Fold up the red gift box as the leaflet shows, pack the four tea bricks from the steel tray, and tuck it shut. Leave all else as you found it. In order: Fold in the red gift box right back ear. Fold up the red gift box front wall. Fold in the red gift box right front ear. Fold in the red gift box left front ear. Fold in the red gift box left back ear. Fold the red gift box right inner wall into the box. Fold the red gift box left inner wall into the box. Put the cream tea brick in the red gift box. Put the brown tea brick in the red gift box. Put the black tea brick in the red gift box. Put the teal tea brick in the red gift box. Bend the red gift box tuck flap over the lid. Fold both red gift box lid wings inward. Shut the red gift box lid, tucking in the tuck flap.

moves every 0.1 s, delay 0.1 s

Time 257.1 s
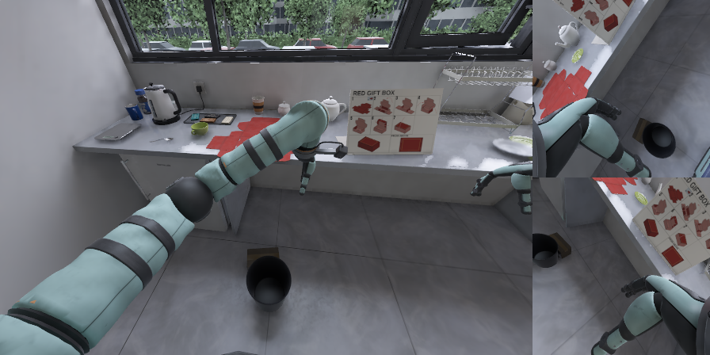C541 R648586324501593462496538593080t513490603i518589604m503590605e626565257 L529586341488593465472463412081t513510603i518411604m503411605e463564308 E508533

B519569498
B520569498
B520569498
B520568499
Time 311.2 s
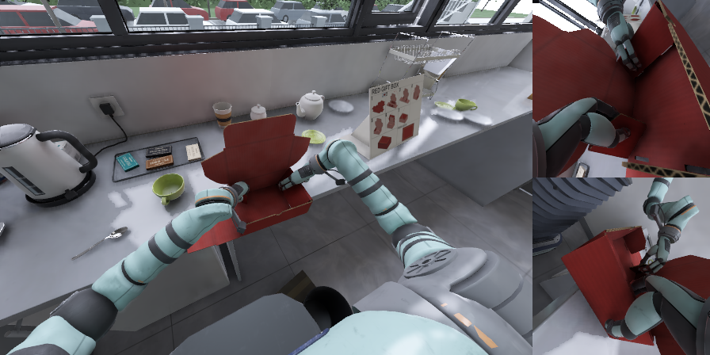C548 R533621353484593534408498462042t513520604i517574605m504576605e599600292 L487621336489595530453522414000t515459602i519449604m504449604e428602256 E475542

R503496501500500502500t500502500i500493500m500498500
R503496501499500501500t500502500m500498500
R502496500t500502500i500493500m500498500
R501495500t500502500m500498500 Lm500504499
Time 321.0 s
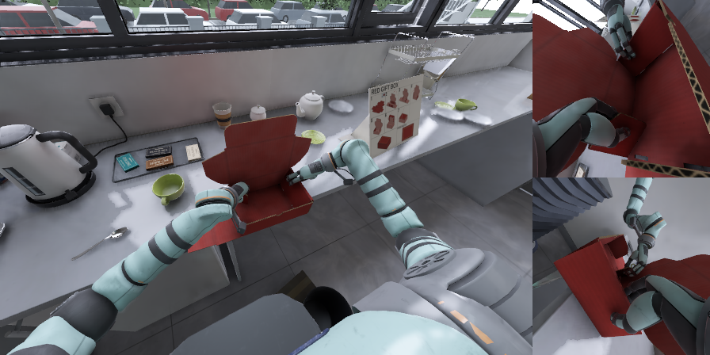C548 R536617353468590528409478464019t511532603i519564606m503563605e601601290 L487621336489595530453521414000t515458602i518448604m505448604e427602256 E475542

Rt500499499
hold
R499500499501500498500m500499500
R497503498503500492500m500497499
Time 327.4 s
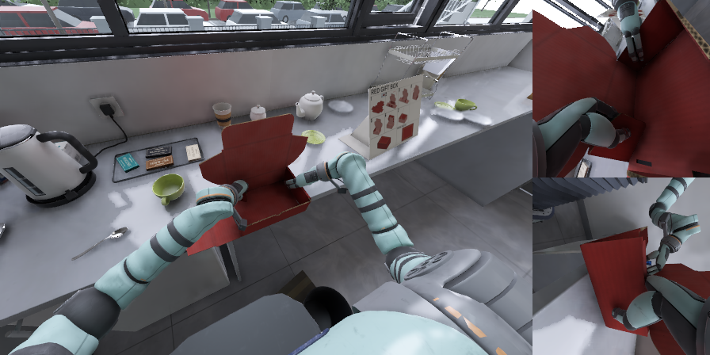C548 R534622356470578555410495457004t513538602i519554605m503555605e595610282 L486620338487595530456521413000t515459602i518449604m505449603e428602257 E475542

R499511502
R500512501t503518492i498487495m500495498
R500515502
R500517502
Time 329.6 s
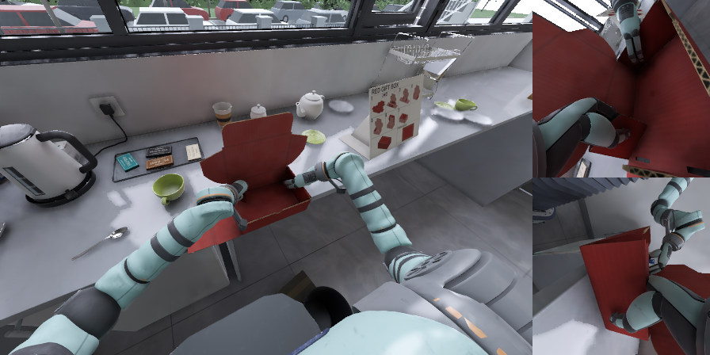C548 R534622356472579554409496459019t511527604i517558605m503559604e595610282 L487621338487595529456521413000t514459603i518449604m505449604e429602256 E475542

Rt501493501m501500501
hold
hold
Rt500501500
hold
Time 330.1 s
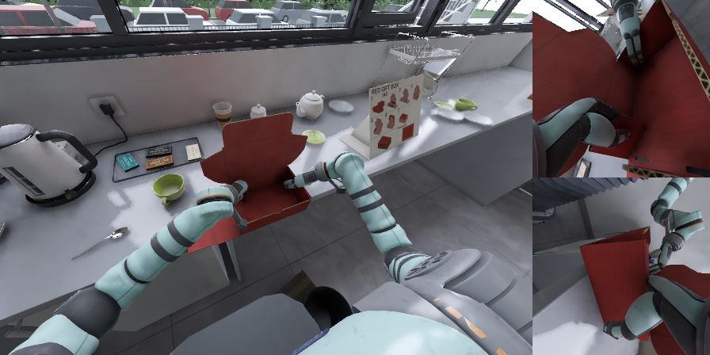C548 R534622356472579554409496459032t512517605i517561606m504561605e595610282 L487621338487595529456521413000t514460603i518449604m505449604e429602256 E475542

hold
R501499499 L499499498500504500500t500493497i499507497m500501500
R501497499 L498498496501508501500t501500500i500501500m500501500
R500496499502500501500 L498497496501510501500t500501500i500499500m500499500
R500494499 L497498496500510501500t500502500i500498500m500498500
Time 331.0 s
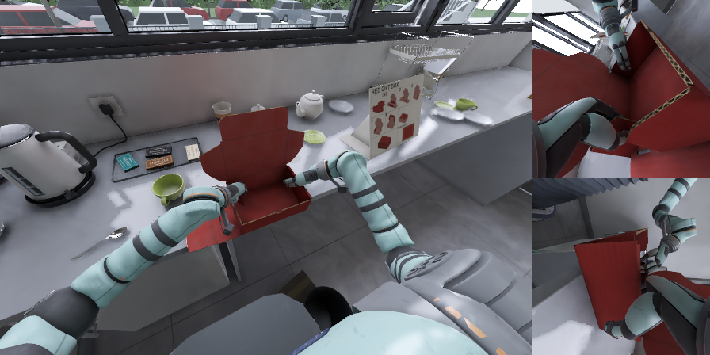C548 R534619355471578556409496458031t512517605i517561606m504561605e596609282 L485620335491594533438521425004t514463603i518446604m505445604e420598255 E475542

Li500503500m500503500
Li500504500m500504500
Li500504500
Lm500502499
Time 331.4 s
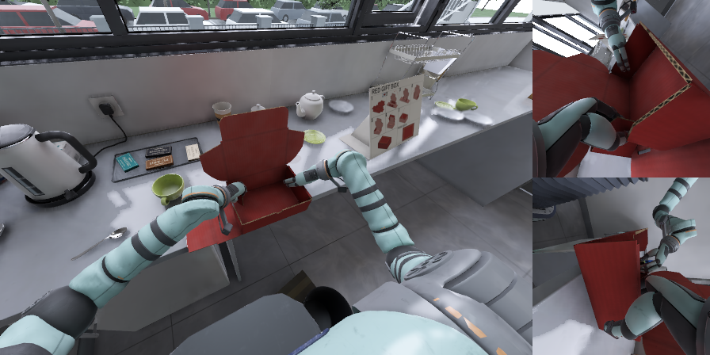C548 R534620355471578556409496458031t512517605i517561606m504561605e595609282 L485620335492594533437521425002t514463603i518449605m505449605e420598256 E475542

L499499498m500502499
L498499497t500499499
Li500501499
Li500501499
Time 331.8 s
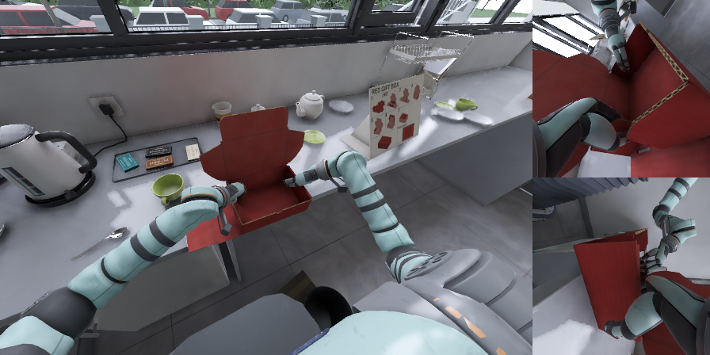C548 R534620355471578556409496458031t512517605i517561606m504561605e595609282 L485620335492594533437521425001t514464603i518451605m505449604e420598255 E475542

Li500501499m500502499
R500498499 Lt501498499
Rt500506500i500493500m500495500 Lt501497499
R500499499501501501500 L500499498500501500500
Ri500493500m500495500 L500499498500503500500i500501500m500502500
R501499498501501500500t500505500i500494500m500495500 L500499499500503500500
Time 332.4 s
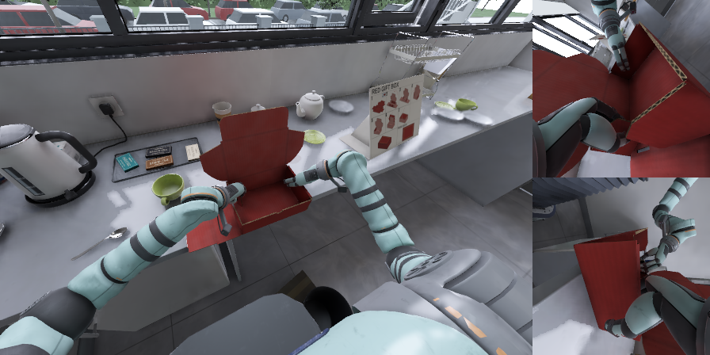C548 R534620355471577556409496459022t513522605i517556606m504557605e595610281 L485620335492594533436521426001t514464603i518451604m505450604e419598255 E475542

Rt500504500m500495500 L500499499500503500500
R501499499501501500500t500504500m500495500 L500499499500503500500t501497499
Rt500505500i500494500m500495500 L499499499500503500500t501499500i500499500m500500499
R500500498t500505500m500495500 L498498498500504500500t501500500m499499499
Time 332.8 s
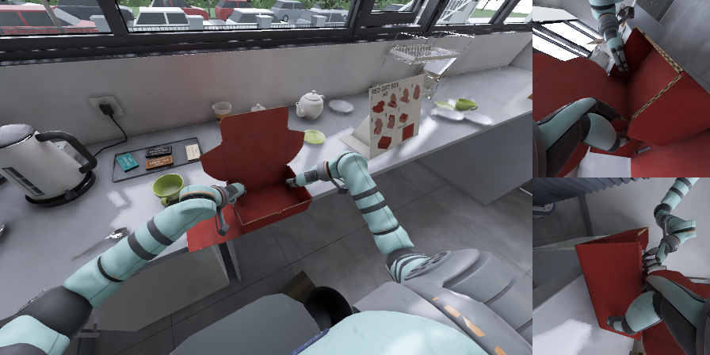C548 R534620356472577558408496460013t513526605i517552606m504552606e595610280 L485620335493594533433521429001t514463603i518451604m505450604e418597256 E475542

Rt500505500i500498499m500499500 L498497497500505500500i500498500
R500500499 L498497497500505500500m500499500
Rt501505498i500494498m500498499 L498496497500505499500t500503500i500498500m500499500
R499500499t501509496i500490497m500496498 L498496497500505499500t499513501i500495501m500495501
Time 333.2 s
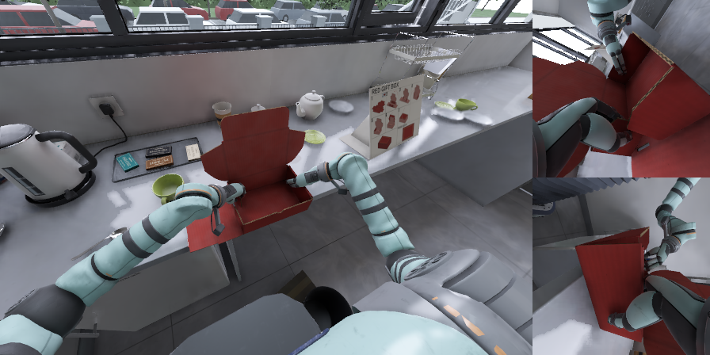C548 R535620355472577558408496460008t512529605i517550606m504550606e595610280 L484620334496594534428520434003t514464603i518449604m504448604e415595256 E475542

R499501499t502512495i500487496m500494497 L497496498500504500500t499514501i500495501m499495501
R499503499i500489497 L498496498500504500500i500495501m499495501
R500505499i499491497m500497499 L499496498500503500500t499507501
R500507499m500498500 L499497499500502500500t499506500i500494500m500495500
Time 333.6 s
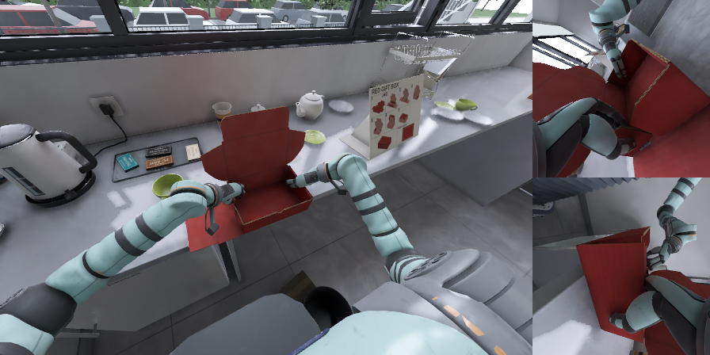C548 R534621356472576558408496460005t512529604i519546606m504548604e595611280 L484618334498594534424521439021t513477604i518444605m503443605e413593256 E475542

R500509499 L499497499500502500500
R500510500 L499497499500502500500t500504500m500496500
R500511500 L499497499500502500500
R500513500 L499497500500503500500
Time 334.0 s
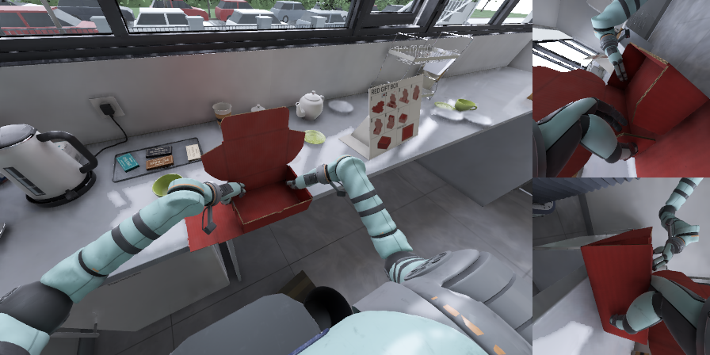C548 R534623356472577558408496460005t509529604i517546606m504547605e595611280 L483618334500594534422521441031t513482604i518438605m503439605e412592257 E475542

R500513501 L500497500
hold
L500499501
R501511501
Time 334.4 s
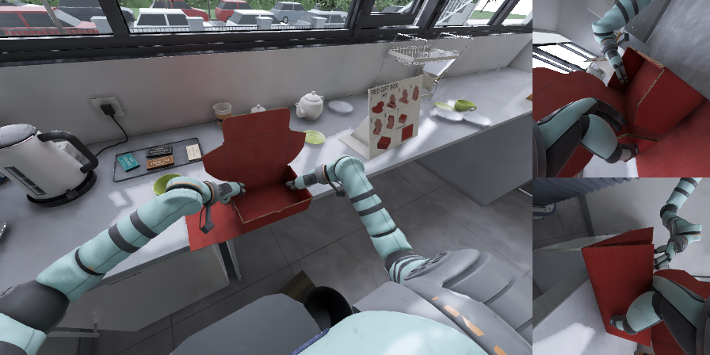C548 R534624356473578556408497461005t509528604i517545605m504547605e595611281 L483617334500594534421521443032t513483604i518438605m503438605e412591258 E475542

hold
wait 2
L502499502
L503499503
hold
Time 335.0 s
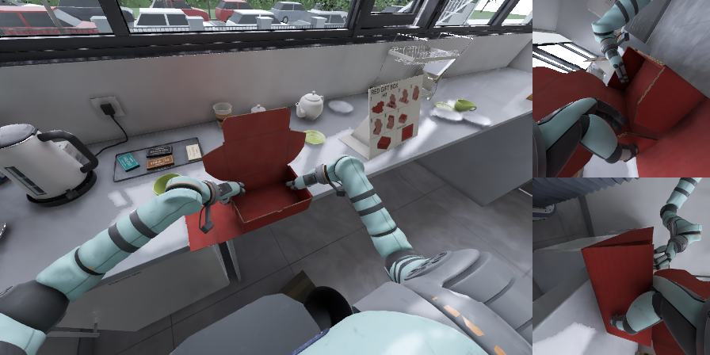C548 R535624356473578556408497461005t509528604i517545605m504547605e595611281 L483617334500594534421521443032t513483604i518438605m503438605e412591258 E475542

hold
L501497501t500501500i500499500m500499500
R501511502 L501489500500502500500t500503500i500498500m500498500
L501480499i500497500m500497500
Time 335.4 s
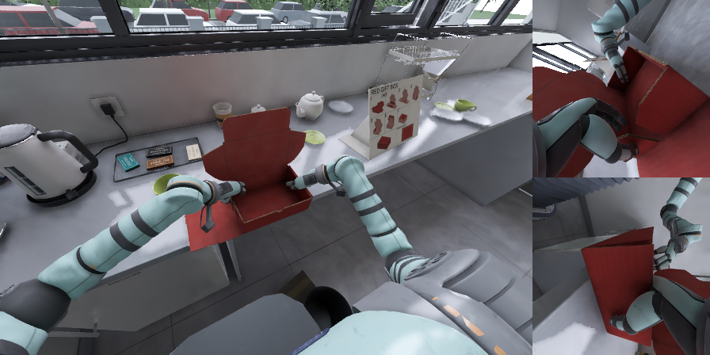C548 R535624356473578556408497461005t509528604i517545605m504547605e595611281 L484616334500594534420521443033t513483604i518438605m503438605e412590259 E475542

R502512502503498502500 L500478497498500499500t500504500i499496500m500496500
Rt504510497i500494497 L498480495496497497500
R502511502t501503499i500498499m500499499 L495484491492491494500t500505500i500495500m500495500
R502509502t500499500i500501500m500501500 L493488487489486492500t500503500i500498500m500498500
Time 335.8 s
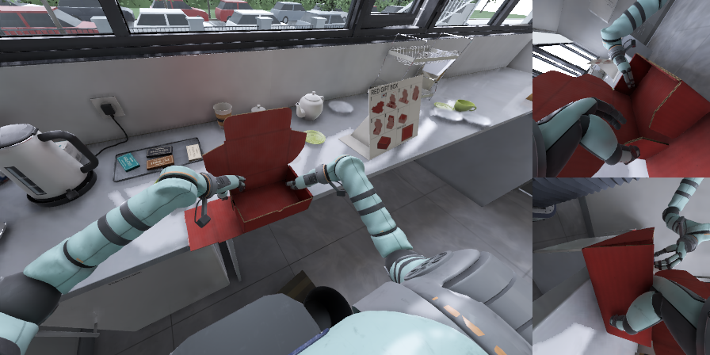C548 R535624356473578556408496460005t509528604i517545605m504547605e595611281 L483607332503595530423521440041t513487604i517434605m503434605e409586260 E475542

R502507502t500499500i500501500m500502500 L492490484487482490500t500505500i500495500m500495500
R502505502t500498500i500502500m500503500 L491491482487481490500t500502500i500498500m500498500
R502503502t500498500i500502500m500503500 L490491482486481490500t500505500i500495500m500495500
R501502501t501494500i500507500m500506500 L491491481486481489500i500496500
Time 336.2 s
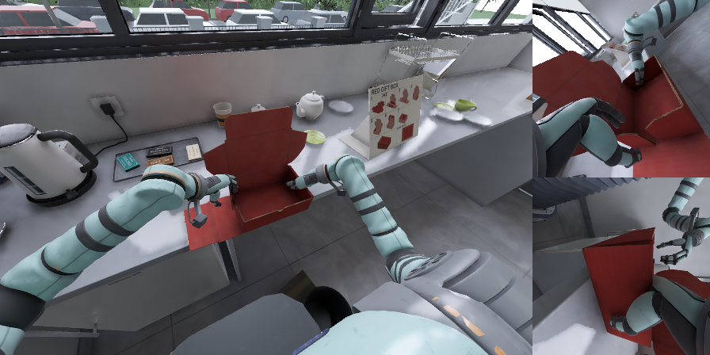C548 R535623356472578556408496460009t509526604i517548605m504549605e596610281 L479603323512598513445518418049t512491604i518430605m503430605e405586256 E475542

R501500501t502492500i500514499m500510500 L490493481486481489500
R500498501t503494500i500512499 L490496479486482488500
R500497500i500507500m500506501 L489500477487484486500t500505500i500496500m500496500
R500495499t502499500i500501500 L488504475488485484500
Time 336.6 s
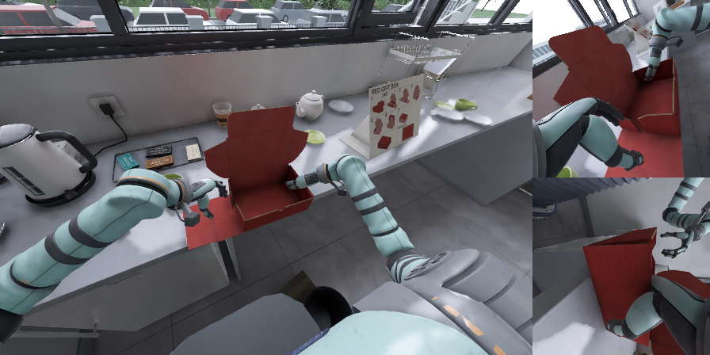C548 R535623356472577557409496460027t511520604i517560605m504558605e595610280 L474601313528596498473506404055t512494604i518426605m503427605e399587248 E475542

R500490499499500500500 L488509473489486482500
R499484499497500498500t501497500i500502500m500503500 L488512471490487481500
R499480499494499497500t501495501i500504501m500505500 L488514470490487480500t500505500i500495500m500495500
R499477499492499497500t501497501i500503501m500503500e508480523 L488515471490487480500
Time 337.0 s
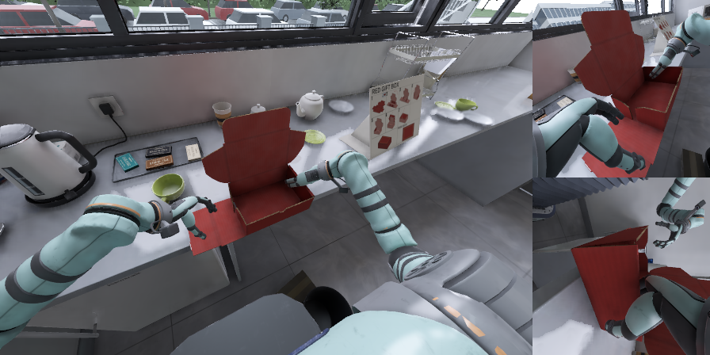C548 R535618356473580554409497459030t512518604i517561605m504561605e599606284 L470605301555583492494494400063t512499604i518423605m503423605e394595230 E475542

R498473500489499495500t500493500i500507500m500507500e508474528 L488516472490487480500
R494472498485499493500e507467534 L489516473491487480500i500499500
R486480493482500491500 L492517475492486480500
R477491487481500491500 L494519478493485481500
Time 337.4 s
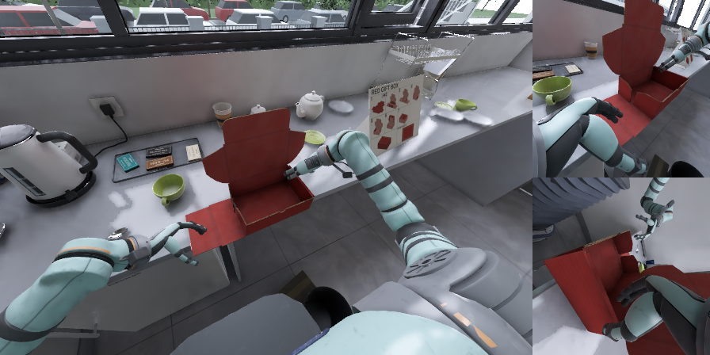C548 R533608355480591537409497459043t512512604i517568605m504568606e601593298 L466612290579561496511479403072t512503604i518418605m503419605e395603206 E475542

R473502484482499491500 L497520483494484482500e524520452
R472512483486499493500 L500521487496483482500
R473523485492500496500 L503522490497481483500
R476530488496500499500 L504522492497481484500
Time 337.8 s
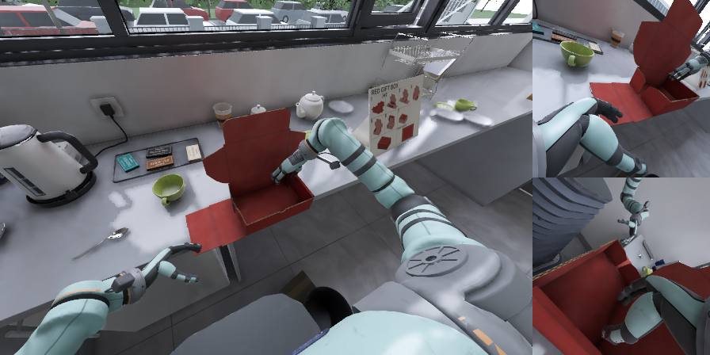C548 R522612348492599514409499459045t512511604i517569605m504569605e595590306 L465621284592536514527466410072t512503604i518418605m503419605e408612186 E475542

R483530491 L503525497498482488500
R489527494e487521491 L501528504498485493500
R494524497 L496523516498489496500m497497500
R498526500 L492519526497492498500m493490501
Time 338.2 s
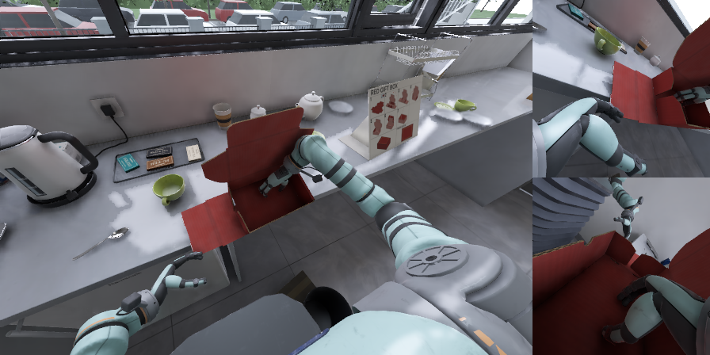C548 R514623346492599513409497459046t510508604i517569605m503566604e589598306 L465628287590522538543461419065t512503604i520420606m512430604e423617180 E475542

R498524504t505503501m500504502 L494516524i498498499m491480501
R498505509499500500500t508504501m500505502 L498503509499500500500t500498500i498498499m491475503
Rt511506501m501506502 L498503507499500500500t500495500i498498499m491469503
Rt510506501 Lm490469501
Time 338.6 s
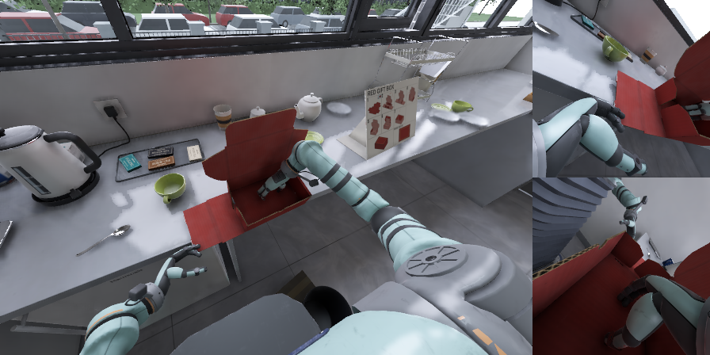C548 R513624346492599515409498459047t510507604i517569605m504567604e588598307 L463627291587521544549464420058t512502604i519421605m507444604e426619182 E475542

Rt507506501m500505502 L499507506m491465501
R499505502m499504502 Li499501500m491461500
Rm499504502 Lm489458498
Lm488457497
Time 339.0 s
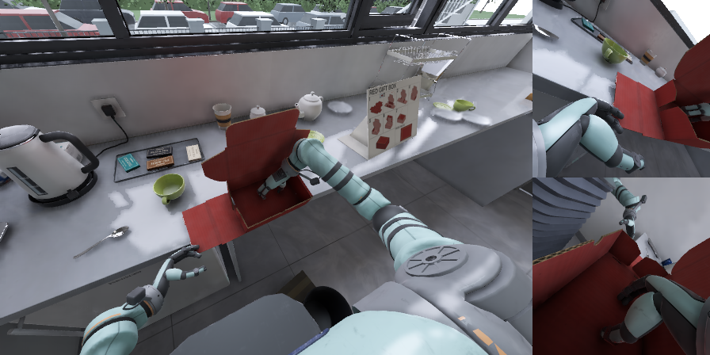C548 R513624346492599515409498459046t514510605i517569605m504568605e588598306 L463627291587521545550464421052t512498604i518423605m505444604e426619181 E475542

Rt504504500 Lm487455495
Rt503504500m500505502 Lm487456495
Rt502503500 Lm488456494
Rt501502500 Lm488455494
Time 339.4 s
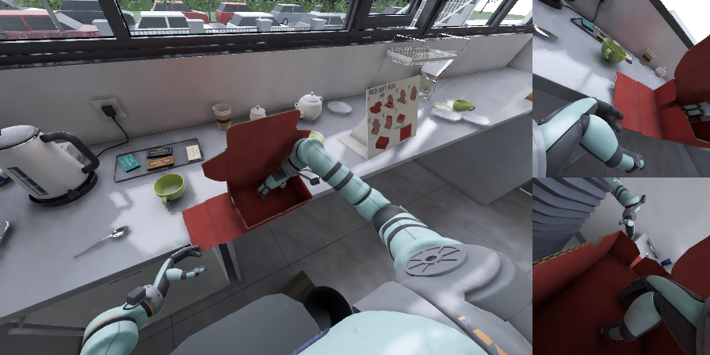C548 R513623346491599515409498459044t516512605i517569605m503568605e588598307 L463626291587521545550464421054t512498604i517423605m503440605e426619182 E475542

Rt500502500 L496510508
Rt499501500m500506502 Lm488455493
Rm501506502 Lm488455493
Rt498501500
Rt497500500 Lm489455493
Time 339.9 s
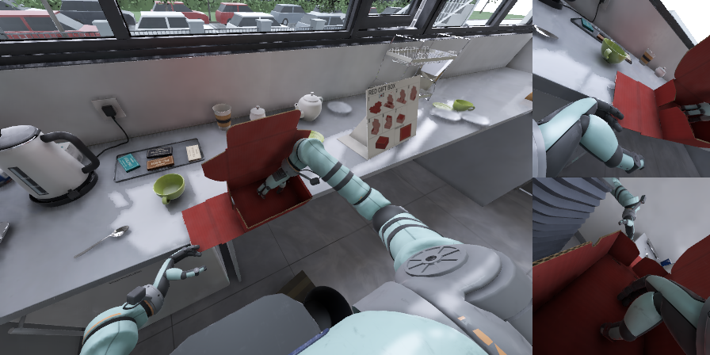C548 R513623346491599514409497459044t516512605i517569605m503568605e588598307 L463626291587521545550464421055t512498604i517423605m503439606e426619182 E475542

hold
Rt496500500m501507502
hold
Rt495499499
Lm490456492
Rt495499499
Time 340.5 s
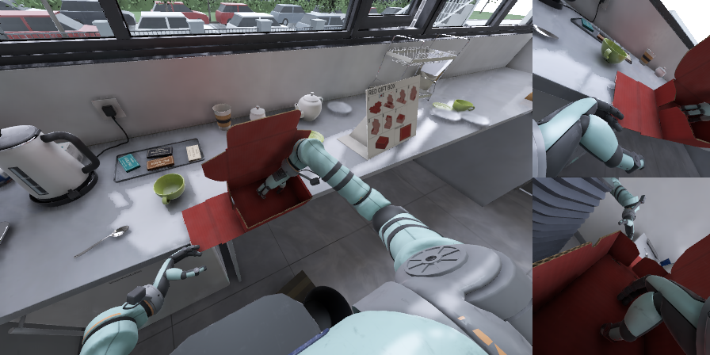C548 R513623346491599514409497460046t515511604i517569605m503570605e588598307 L463626291587521545550464421055t512498604i517423605m503438606e426619182 E475542

Rt495499500
R499508506499500498500m500502502
Rm500501503
Lm491456492
Rm500500502
